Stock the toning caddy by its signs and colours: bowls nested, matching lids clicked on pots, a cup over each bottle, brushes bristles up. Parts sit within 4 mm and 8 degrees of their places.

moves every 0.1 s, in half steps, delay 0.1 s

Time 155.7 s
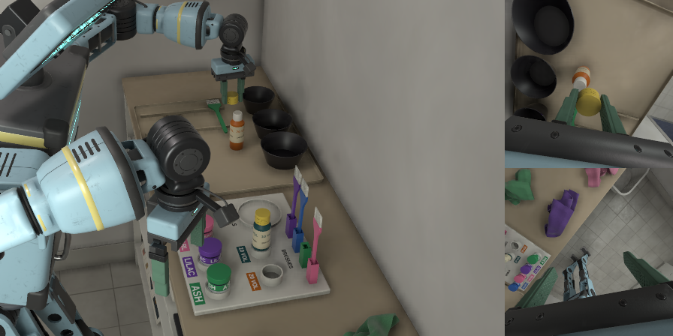C536 R487694447499600499464499407110e418658419 L502761688500600500407500464035e425702693

L503510499
hold
hold
L507514512
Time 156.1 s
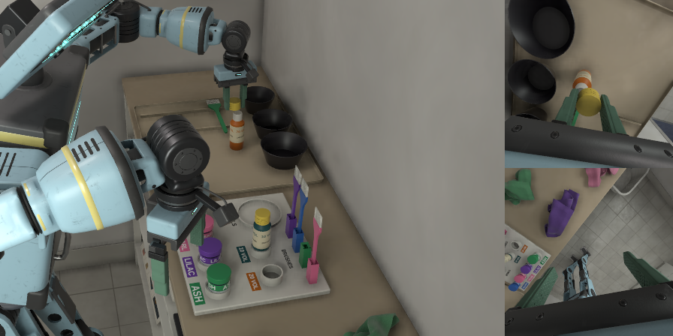C536 R487694447499600499464499407110e418658419 L503764687500600500407500464035e426703692

L514528522
L512534518
L507532507
L502530501
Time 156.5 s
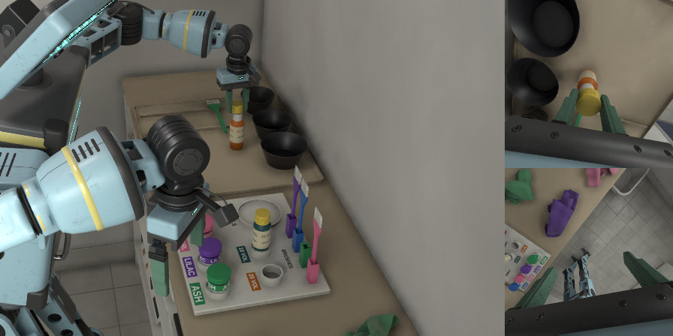C536 R487694447499600499464499407110e418658419 L505769690500600500407500464035e429704691

L500528500e504502498
L500518500
hold
hold
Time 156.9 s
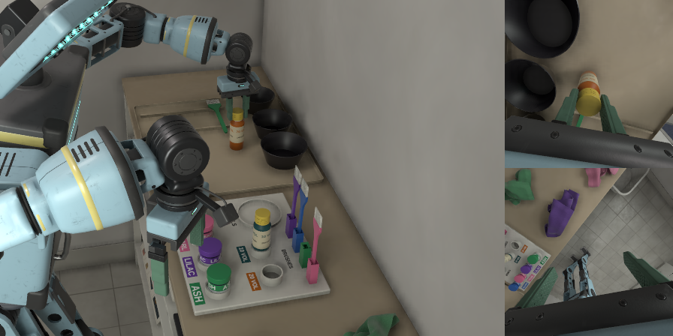C536 R487694447499600499464499407110e418658419 L505775690500600500407500464035e429705691

hold
L500498500500500500518
hold
L500500500
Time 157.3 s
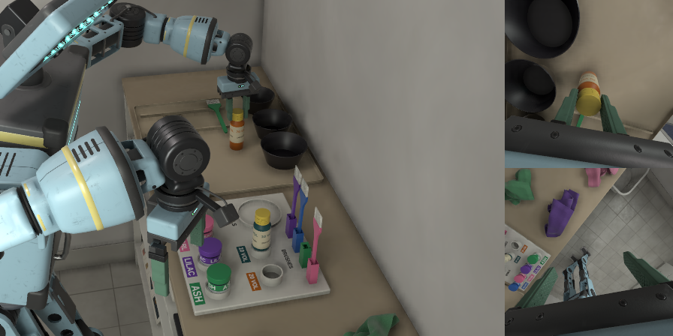C536 R487694447499600499464499407110e418658419 L505775690500600500407500464050e429705691

hold
L500504500
L500520500
L500540500
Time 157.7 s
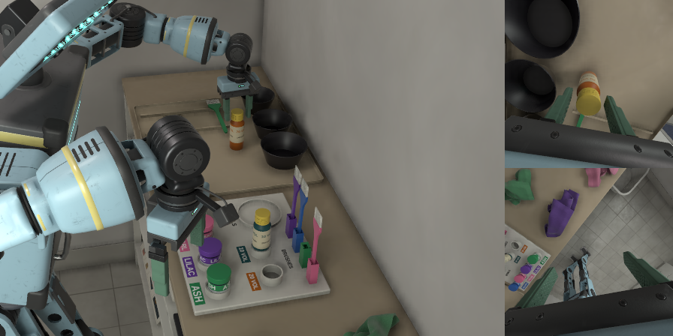C536 R487694447499600499464499407110e418658419 L505775690500600500407500464053e430705691

L498550499
L500546500
L500530500
L500512500
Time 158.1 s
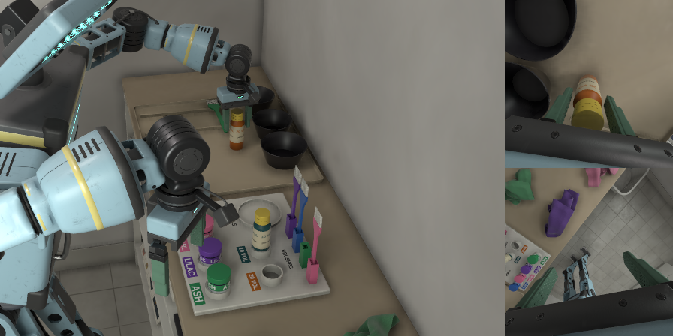C536 R487694447499600499464499407110e418658419 L505784690500600500407500464053e431709690

L500502500
hold
L500500500500500500480
hold
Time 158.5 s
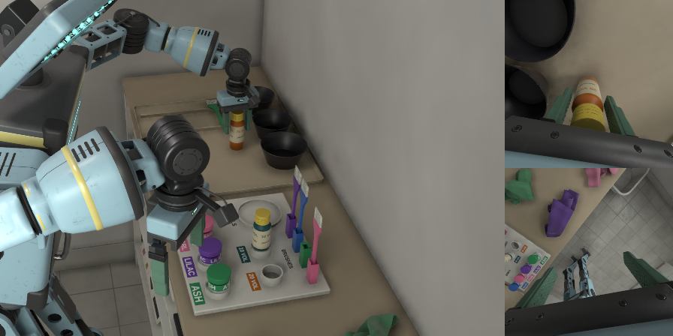C536 R487694447499600499464499407110e418658419 L505786690500600500407500464053e431709690

hold
hold
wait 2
L499472497500500500490
L501444491
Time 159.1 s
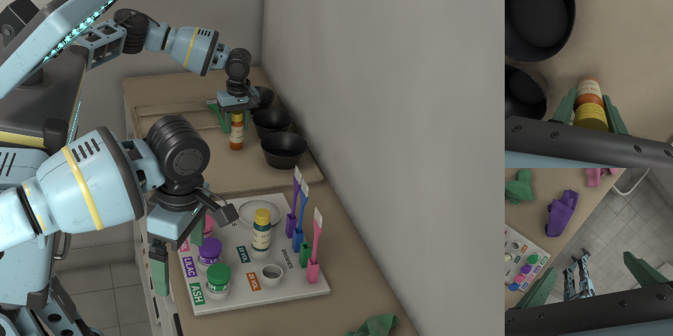C536 R487694447499600499464499407110e418658419 L505786690500600500407500464040e431709690

L507434464
L509438432e508476498
L515452409e520480492
L518464401e530486487
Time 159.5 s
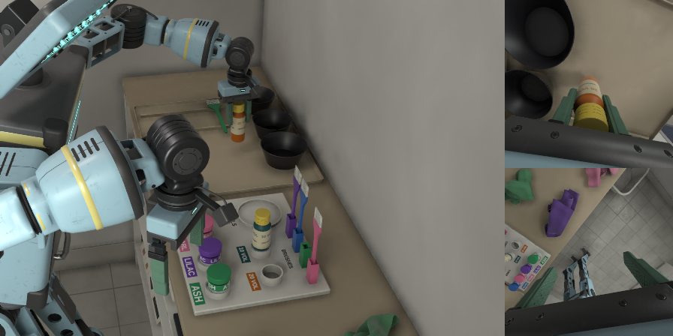C536 R487694447499600499464499407110e418658419 L506773682501600500407501464040e431705690

L518470397
L517472396
L518470397
L518472397
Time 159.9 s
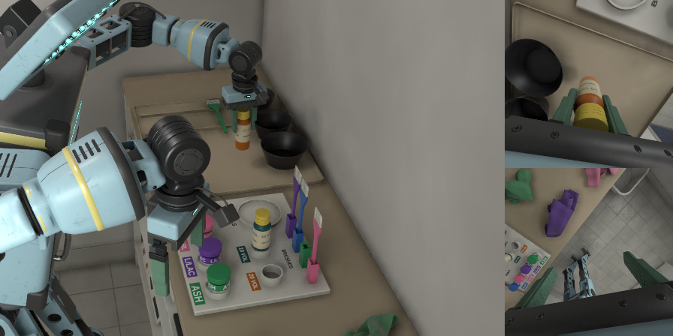C536 R487694447499600499464499407110e418659419 L511765658500600501407501464040e441703685

L518472397e550486464
L515472397e551482459
L515470397e552484455
L517472398e553488449
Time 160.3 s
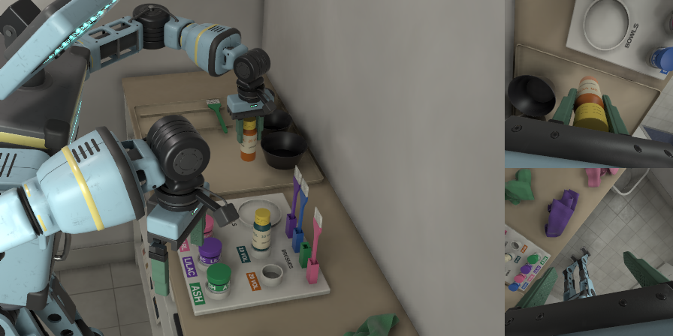C536 R487694447499600499464499407110e418658419 L514760638500600500407500464040e449700679

L518472397e554486444
L518470397e553484439
L517472398e550486435
L518470397e548486431
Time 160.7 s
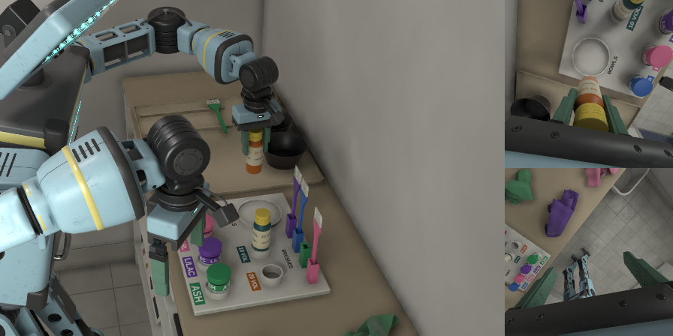C536 R487694447499600499464499407110e418658419 L518754616500600500407500464040e461697667

L517472398e545486425
L517470398e540484421
L518468397e537482416
L517474396e535486411
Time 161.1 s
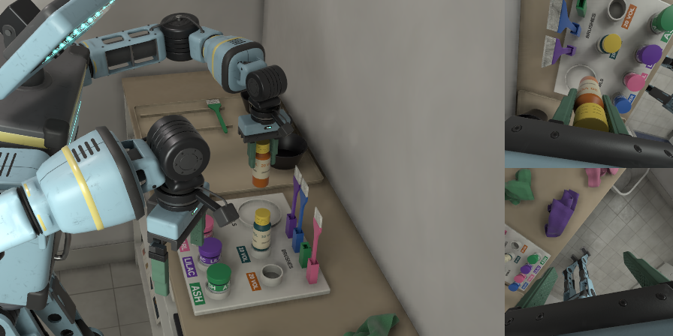C536 R487693447499600499464499407110e418658419 L523747591500600500407500464040e473693646

L517472396e529486406
L517470398e521486403
L517470398e515484397
L516480400
